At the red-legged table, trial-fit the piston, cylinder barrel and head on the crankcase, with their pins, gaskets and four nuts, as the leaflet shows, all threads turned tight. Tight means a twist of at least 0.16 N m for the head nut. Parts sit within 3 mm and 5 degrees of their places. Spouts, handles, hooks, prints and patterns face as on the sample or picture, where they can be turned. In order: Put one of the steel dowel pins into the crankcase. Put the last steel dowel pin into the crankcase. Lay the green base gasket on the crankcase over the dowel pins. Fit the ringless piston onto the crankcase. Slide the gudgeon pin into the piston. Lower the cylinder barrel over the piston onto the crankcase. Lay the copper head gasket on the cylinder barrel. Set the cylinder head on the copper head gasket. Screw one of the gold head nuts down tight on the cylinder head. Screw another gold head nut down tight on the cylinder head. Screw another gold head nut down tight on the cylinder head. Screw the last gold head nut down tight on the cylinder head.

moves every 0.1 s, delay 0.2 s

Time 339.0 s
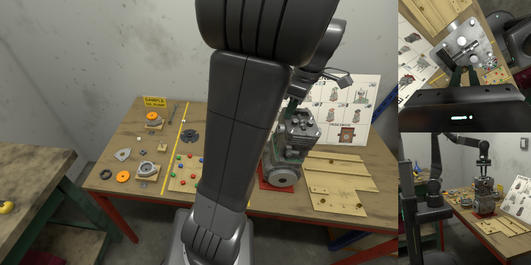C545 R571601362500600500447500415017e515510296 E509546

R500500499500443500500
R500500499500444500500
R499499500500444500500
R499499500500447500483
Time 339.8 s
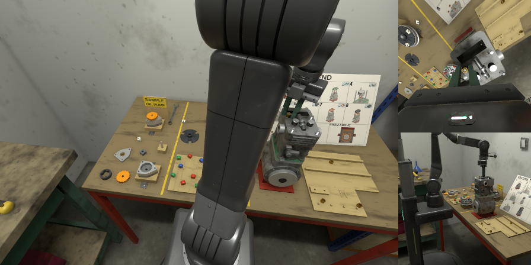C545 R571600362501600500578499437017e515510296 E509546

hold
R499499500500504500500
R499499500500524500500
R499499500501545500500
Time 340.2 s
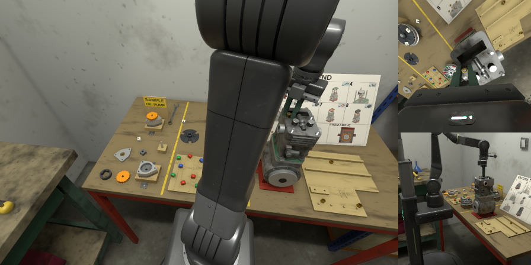C545 R571600362501600500578499438014e515510296 E509546

R499499500501555500500
R499499500501556500500
R500499499500556500500
R500499499500557500500
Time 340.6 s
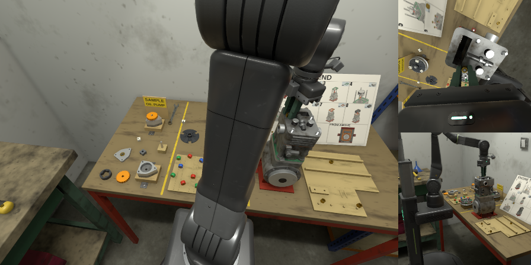C545 R571600362500600500524500403014e515510296 E509546

R500499499500557500500
R499499499500556499500
R499499499500556499500
R499499499501557500500
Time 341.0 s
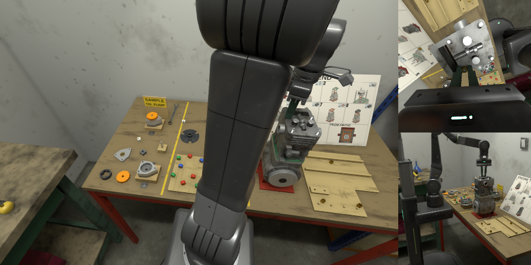C545 R571601362500600500443500418014e515510296 E509546

R499499499501557500500
R499499499500556500500
R499499499500556500500
R499499499500557500500
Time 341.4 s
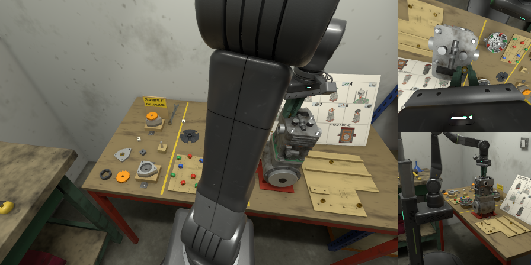C545 R571601362500600500401500489014e515510296 E509546

R499499499500557500500
R499499499500556500500
R499499499500556500500
R499499499500556500500
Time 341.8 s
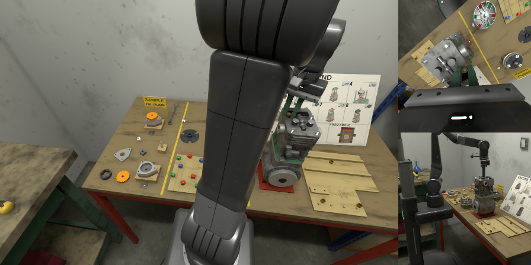C545 R571601362500600500426500568014e515510296 E509546

R499499499500557500500
R499499499500557500500
R499499499500556499500
R499499499500556499500
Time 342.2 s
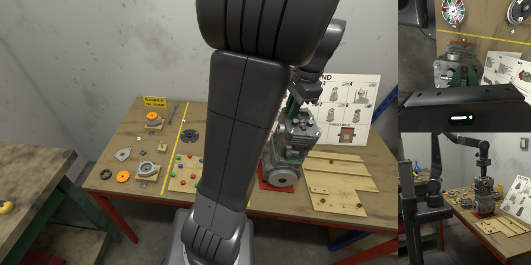C545 R571601362500600500502500600014e515510296 E509546

R499499499501557500500
R499499500501557500500
R499499500500556500500
R499499500500556500500
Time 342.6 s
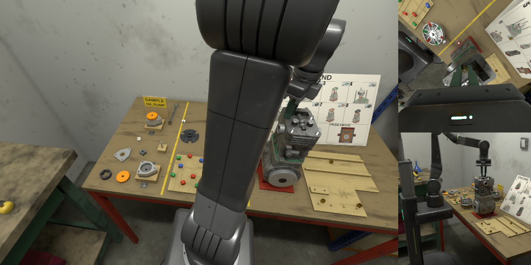C545 R571601362500600500577500564014e515510296 E509546

R499499500501557499500
R499499500501553499500
R499499499500533500500
hold
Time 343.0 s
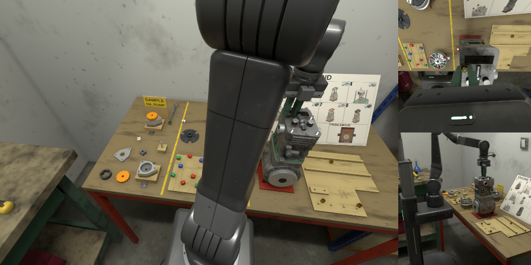C545 R571601362501600500599499486013e515510296 E509546

hold
R499499499500500500500
hold
R499499499500500500510
R499499499500500500505
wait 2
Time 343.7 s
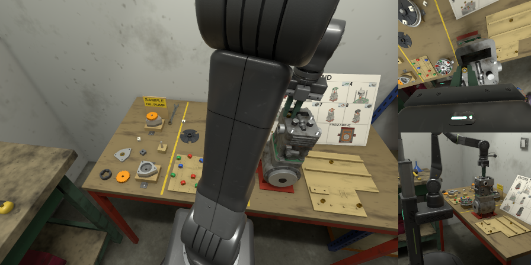C545 R571601362500600500594499467012e515510296 E509546

hold
hold
R500500500500496500500
R500500500500476500500
R499500500500455500500
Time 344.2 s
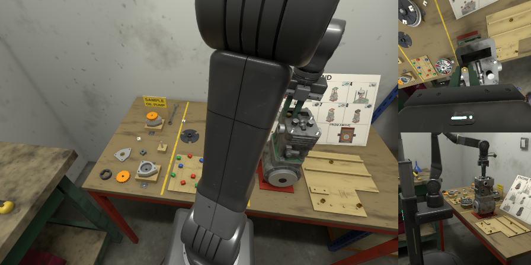C545 R571601362500600500594500467017e515510296 E509546

R499499500500446500500
R499499500500444500500
R500500499500443500500
R500500499499443500500
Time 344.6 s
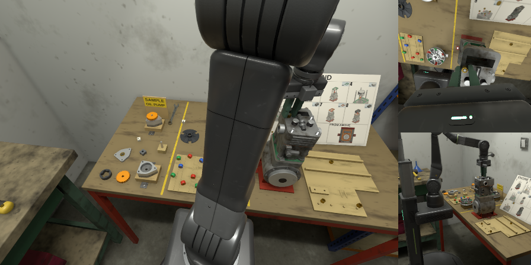C545 R571601362500600500598500522017e515510296 E509546

R500499500499444500500
R499500500500444500500
R499500499500444500500
R499499499500443500500
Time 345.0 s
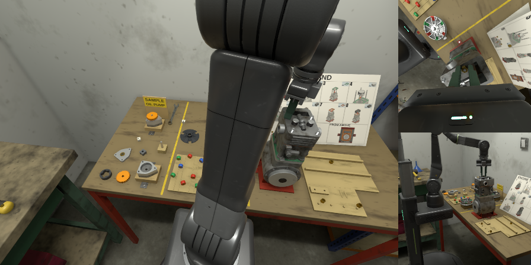C545 R571601362501600499548500588017e515510296 E509546

R500499500499443500500
R500500500499444500500
R499500500500444500500
R499500499500443500500
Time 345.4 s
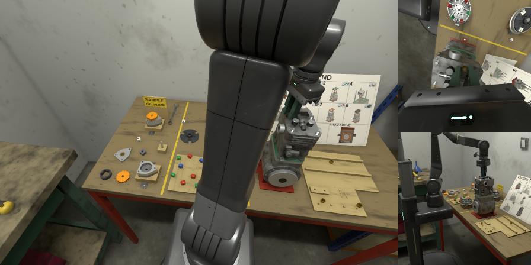C545 R571600362501600500466500594017e515510296 E509546

R500499499499443500500
R500500500499444500500
R499500500500444500500
R499500499500444500500
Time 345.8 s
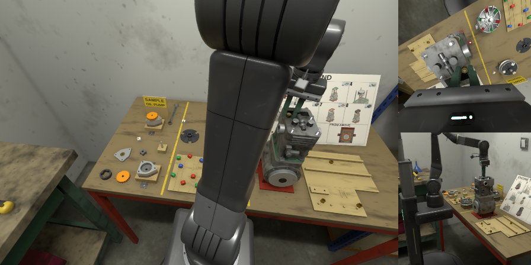C545 R571601362501600500407501536017e515510296 E509546

R499499499500443500500
R500499500499443500500
R500499500499444500500
R499500500500444500500
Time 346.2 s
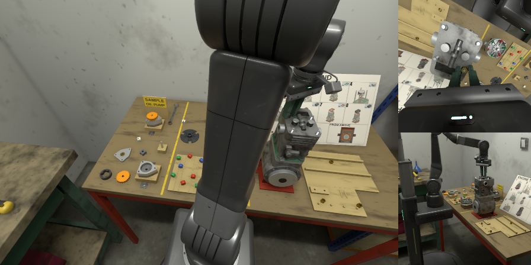C545 R571601362501600500411501454017e515510296 E509546

R499500499500443500500
R500500499500443500500
R500500500500444500500
R499499500500444500500
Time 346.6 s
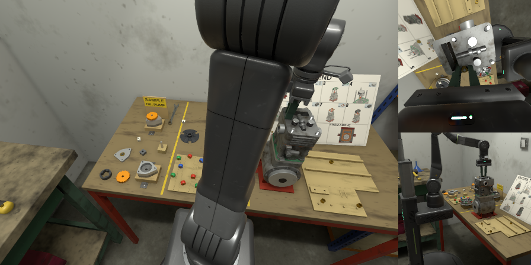C545 R571601362501600500476500403017e515510296 E509546

R499499500500443500500
R499500500500447500483
R500500499500467500500
hold
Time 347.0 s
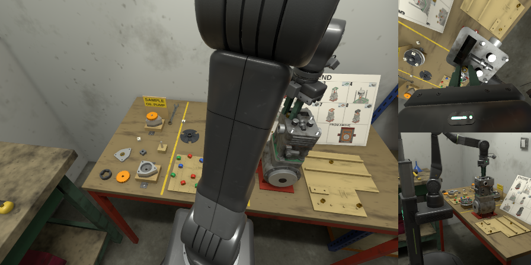C545 R571601362500600500557500418017e515510296 E509546

hold
hold
hold
R499500500500504500500
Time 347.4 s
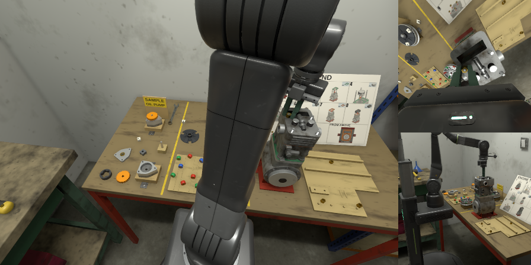C545 R571601362500600500579500438014e515510296 E509546

R499500500500523500500
R499500500500544500500
R500500500500553500500
R500500500500555500500
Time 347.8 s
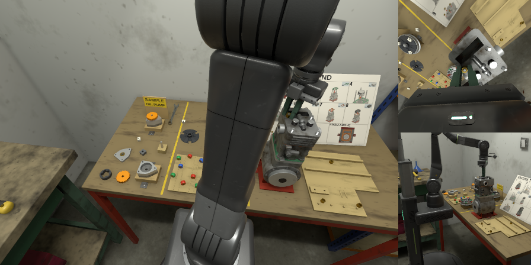C545 R571601362500600500569500427014e515510296 E509546

R500500499500556500500
R500500499500556500500
R500500499500555500500
R500500499500555500500
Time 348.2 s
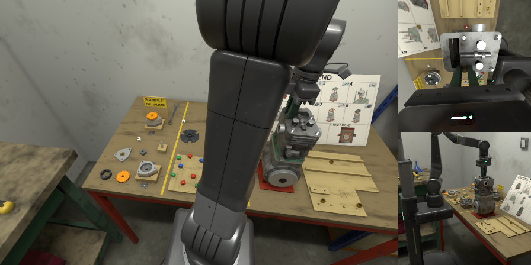C545 R571601362500600500483500401014e515510296 E509546

R500500499500556499500
R499499499500556499500
R499499499500555499500
R499499499500555500500
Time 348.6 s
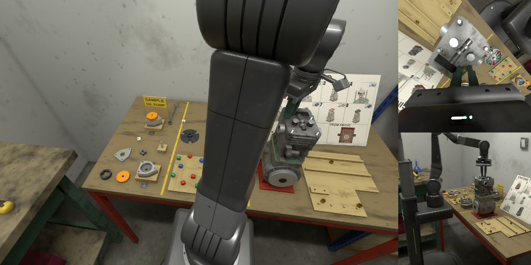C545 R571601362500600500416500446014e515510296 E509546

R499499499501556500500
R499499499501556500500
R499499499500556500500
R499499499500556500500
